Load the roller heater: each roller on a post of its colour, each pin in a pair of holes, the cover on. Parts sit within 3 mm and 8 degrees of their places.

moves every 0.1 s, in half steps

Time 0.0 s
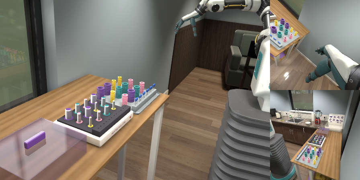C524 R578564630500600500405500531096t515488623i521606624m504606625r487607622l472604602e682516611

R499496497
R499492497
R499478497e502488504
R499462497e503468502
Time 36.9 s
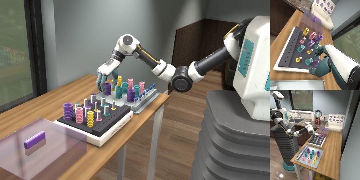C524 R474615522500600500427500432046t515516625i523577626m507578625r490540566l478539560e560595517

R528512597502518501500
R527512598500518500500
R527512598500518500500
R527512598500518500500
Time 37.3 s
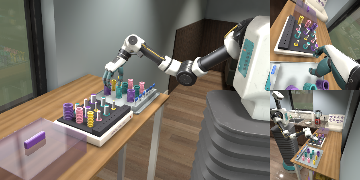C524 R479618544500600500418500442046t515516625i523577626m507578625r490540566l478539560e568592531

R528512597500518500500
R525514586502516501500
R521516569502514501500
R513520543502510501500
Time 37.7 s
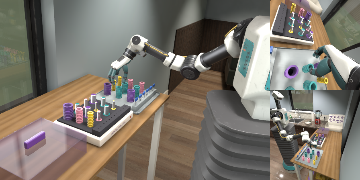C524 R484622562500600500412500452046t515516625i523577626m507578625r490540566l478539560e574588540

R506520520
R503514502
hold
R502498497
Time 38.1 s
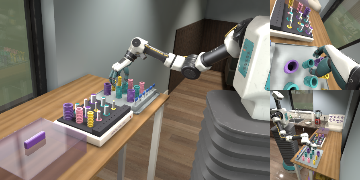C524 R485626565499600500411500454046t515516625i523577626m507578625r490540566l478539560e574588540

hold
hold
R502502497
R502510497
R502522497
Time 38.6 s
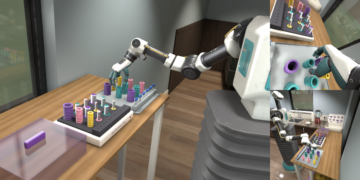C524 R485627565499600500411500454046t515516625i523577626m507578625r490540566l478539560e574588540

R501530498t500504500i500497500m500498500
R501528498t500507500i500494500m500495500
R501516498
R502506497t500505500i500494500m500495500
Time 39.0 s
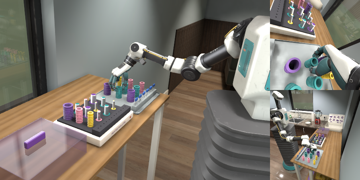C524 R485633565500600500411500454036t515522625i523572626m507574625r490540566l478539560e574589538

Rt500504500i500494500m500495500
R502496497t500504500i500494500m500495500
Rt500499500i500499500m500495500
Rt500501500i500497500m500499500
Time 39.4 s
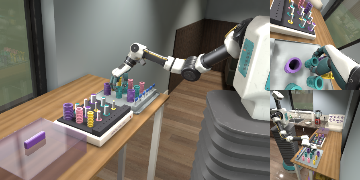C524 R485633565499600500411500454030t515523625i524568626m507569626r490540566l478539560e574590538

Rt501507499i500496499m500499499
Rt501512498i500494499m499498499r500500497l501500497
Rm499497499
Rt501511498i499493499m500495499r500500497
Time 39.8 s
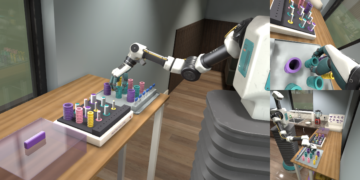C524 R485633565499600500411500454028t515525625i525568626m506568625r490540564l479539557e574590538

R502486497i498493498r500500497l501500498
R502472497l501500498
R496446491500502500500r500500497l500500498
R489422479t501510498m500497499r500500497l500500498
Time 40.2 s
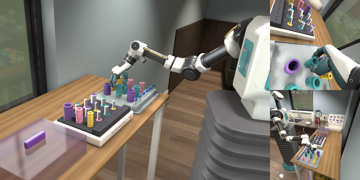C524 R484628564499600500411500454028t515524625i524567626m506568625r490540561l479540555e574589539

R477422458500506500500l500500498
R465438434500510500500
R453454415500512500500r500501498l500501498
R448464412501512498500
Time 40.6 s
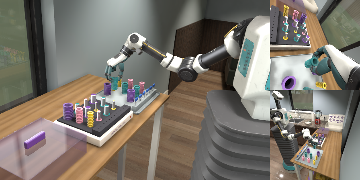C524 R477615553499600500408499460028t515524625i524567626m506568625r490540558l479540553e568590533

R446470411500512500500
R448472412500512500500r500502499l500501499
R451472412500512500500
R450472413500512500500
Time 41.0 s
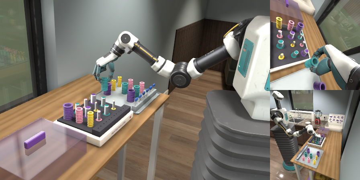C524 R466610535500600500405500468028t515524625i524567626m506568625r490542556l478541551e556592517

R449472411500514500500
R449472411500514500500
R449472411502512501500
R448470412502512501500
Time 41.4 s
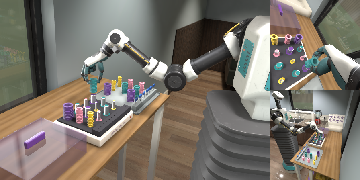C524 R455605516500600500403500477028t515524625i524567626m506568625r490542556l478541551e546589500

R451474414500512500500
R452480417500512500500
R461500429502510501500
R474522451502506501500
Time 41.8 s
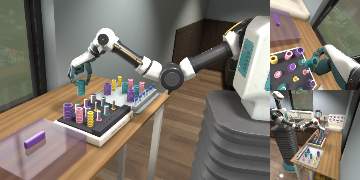C524 R444602500500600500401500485028t515524625i524567626m506568625r490542556l478541551e539582486

R487534471499504502500
R497526489499502502500
R502516497
hold
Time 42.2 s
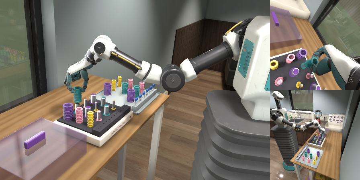C524 R442608497500600500401500487028t515524625i524567626m506568625r490542556l478541551e540583484

hold
hold
R501504498
R500514500
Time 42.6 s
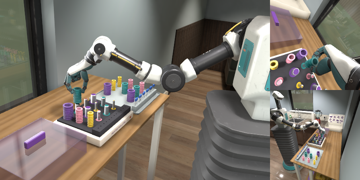C524 R442610496500600500401500487028t515524625i524567626m506568625r490542556l478541551e540583484

R500524500
R501528498
R504536498
R504542498t502510498
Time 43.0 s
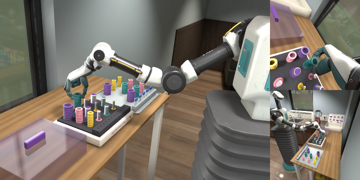C524 R442617497500600500401500487028t515524625i524567626m506568625r490542556l478541551e541585484

R503538499
R501524498t502508498i499495499
R501512498t500503500i500498500m500499500
Rt499499500i500501500m500501500
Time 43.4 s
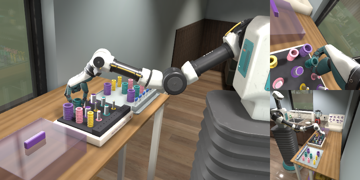C524 R442622497500600500401500487029t515523625i524568626m506568626r490542556l478541551e542586484

Rt499497500i500503500m500503500
Rt500495500i500505500m500506500
Rt500493500i500508500m500508500r500499502l500500503
Rt501496500m500505500r500498506l500499503
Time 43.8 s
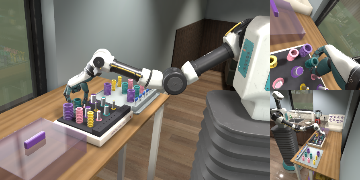C524 R442622497500600500401500487042t514518625i524575626m506575626r490542558l478541553e542586484

Ri500503499r500500505l501498506
Rt500501499r500499503
Rr500500502l500500503
Rr499500502l500500502
R502486497r499500502l500500502
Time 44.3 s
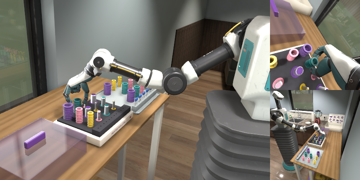C524 R442622497500600500401500487043t515518624i524576625m506576626r490541563l478540558e542586484

R504470498r500500502
R507446511500502500500r500500502
R513428529t500497500i500502500m500503500
R521440557500504500500t500494500i500505500m500505500r500499501
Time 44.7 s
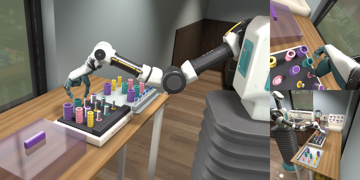C524 R443613500500600500401500488044t515517624i524577625m506577626r490541565l478539559e541585486

R531476584500506500500
R537506597500508500500
R536512602500508500500
R536514599500508500500
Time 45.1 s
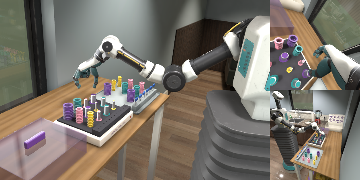C524 R450612519500600500400500493053t515512624i524581625m506581626r490540566l478539559e545588498

R536514599500508500500
R537516597500508500500
R536514599500508500500
R537514600500508500500
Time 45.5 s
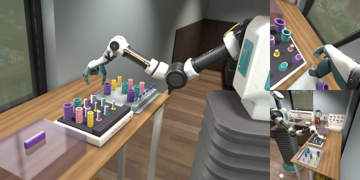C524 R457616541500600500400500499054t515512624i524581625m506581626r490540566l478539559e551590513

R536512599502508501500
R536514599502508501500
R537516597500506500500
R535518589500506500500
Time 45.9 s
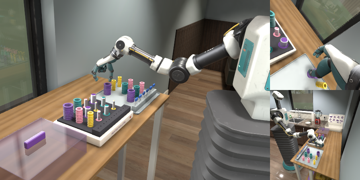C524 R464620562500600500400500504054t515512624i524581625m506581626r490540566l478539559e557587526

R528518573500506500500
R519520546
R509520520
R503514502
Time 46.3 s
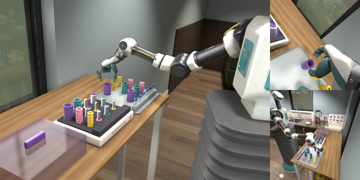C524 R468624573500600499400500507054t515512624i524581625m506581626r490540566l478539559e559585531

hold
hold
hold
R504504498
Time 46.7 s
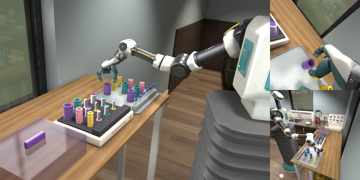C524 R468626573500600500400500507054t515512624i524581625m506581626r490540566l478539559e559585531

R502514497
R502526497
R501530498t500506500i500495500m500495499
R501526498
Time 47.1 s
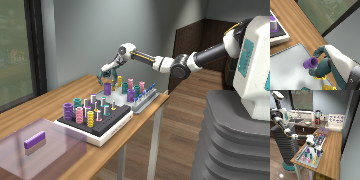C524 R468632573500600499400500507048t515515624i524579625m506578625r490540566l478539559e559586530

R502514497i500495500m500495500
Rt500504500i500495500m500496500
Rt500503500i500495500m500496500
Rt500503500i500495500m500495500
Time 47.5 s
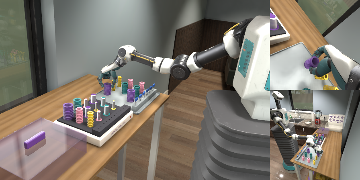C524 R468633573500600500400500507038t515519624i524572625m506573625r490540566l478539559e559586529

Rt500504500i500496500m500496500
Rt500501500i499500500m500501500
Rt501505499i499499499m500499499r500500499
Rt501510498i499497499m500497499r500500497l500500497
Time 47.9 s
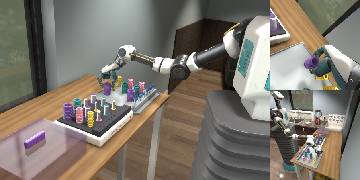C524 R468633573500600500400500507037t515520624i523572625m506573625r490540565l478539559e559586529

Rt501511498i500495499m500495499l501500497
R502494497r500500497
R502480497i500493499m500494498r500500497l501501498
R502462497l501501498
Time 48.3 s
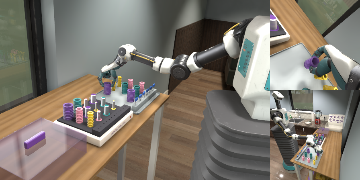C524 R468631573500600500400500507035t515521624i524571625m507572625r490540561l479540556e559586529

R501434487r500500497l500500498
R498416468500496500500t500511498i499495499m499495499l500500498
R494422438500490500500r500501497l500500498
R489444414500484500500
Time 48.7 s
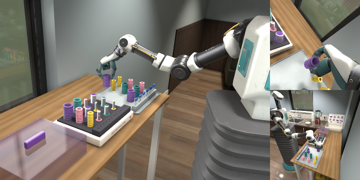C524 R467617565499600500400499502035t515521624i524571625m506572625r490540558l479540553e559586529

R487462398501482498500r500501498l500501498
R486468393500482500500
R485472395500482500500
R486474396500482500500r500501499l500501499
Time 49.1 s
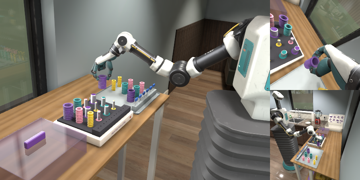C524 R463611543500600501401500489035t515521624i524571625m506572625r490541557l478541552e556590520

R486472396500482500500
R486472396500482500500
R485472395500482500500r499502499
R486472393498482499500
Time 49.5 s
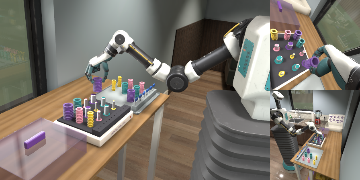C524 R460607524500600501403500478035t515521624i524571625m506572625r490542556l478542551e551592506

R486472393498482499500
R486474393500482500500
R485476397500482500500
R488482401500484500500
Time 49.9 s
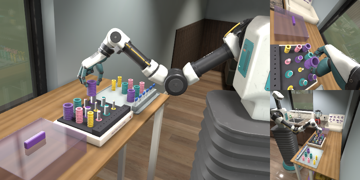C524 R456602499500600500407500464035t515521624i524571625m506572625r490543556l478542551e546590492

R492506425500488500500
R494528447500492500500
R498536473500494500500
R500526488
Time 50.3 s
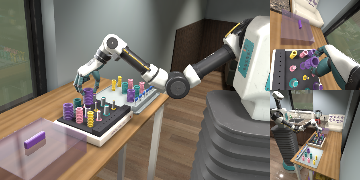C524 R455607490500600500409500458035t515521624i524571625m506572625r490543556l478542551e545590483

R502512497
hold
hold
hold
R502506497
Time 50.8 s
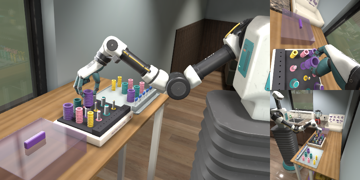C524 R455609490500600500409500458035t515521624i524571625m506572625r490543556l478542551e546591483

R502516497
R501524498
R501526498
R501536498
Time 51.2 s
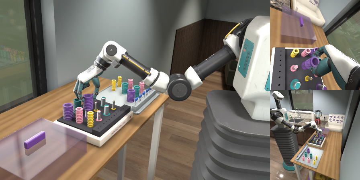C524 R455614490500600500409500458035t515521624i524571625m506572625r490543556l478542551e547592483

R502544497
R502538497
R501526498t500508499i500496500m500496499
R503512499t500503500i500499500m500499500
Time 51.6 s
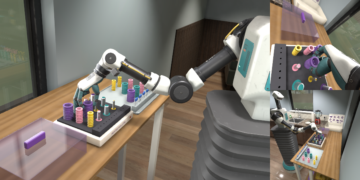C524 R455622490500600500409500458035t514521624i524571625m506572625r490543556l478542551e549594483

Rt500499500i500501500m500501500
R502498497t500497500i500503500m500503500
Rt500495500i500505500m500505500
Rt500494500i500506500m500506500r500498504l501498503
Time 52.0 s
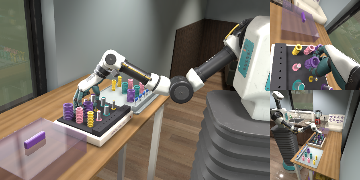C524 R455623490500600500409500458044t514517624i524575625m506576625r490543556l478542551e550595483

Rt501497500l500499503
Rr500498507l501498505
Ri500501500r500500504l500499503
Rr500500502
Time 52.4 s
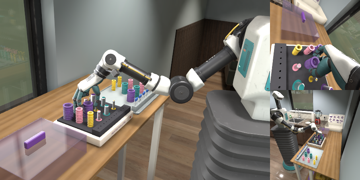C524 R455623490500600500409500458049t515515624i524579625m506579625r490541562l478540556e550595483

R503484499r500500502l500500502
R503466499
R502436501r500500502
R504410505t500502500i500498500m500498500r500499502l501499502
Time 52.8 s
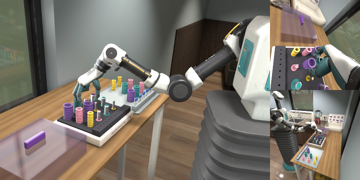C524 R455614490500600500409500458049t515515624i524579625m506579625r490541564l478540558e548593483

R516414531500502500500t500503500m500499500
R532444564500506500500t500501500i500499500
R542476589500506500500t500502500i500499500m500499500
R546500598500506500500t500501500i500499500
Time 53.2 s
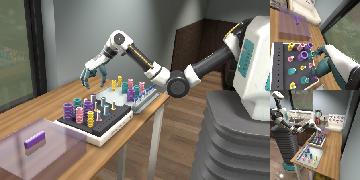C524 R461604505499600500408499462045t515517624i524577625m506578625r490540566l479539559e548593493

R546514601500506500500t500502500i500498500
R546516598500508500500t500501500
R546516598500508500500t500502500m500499500
R544516597500506500500t499500500i500499500
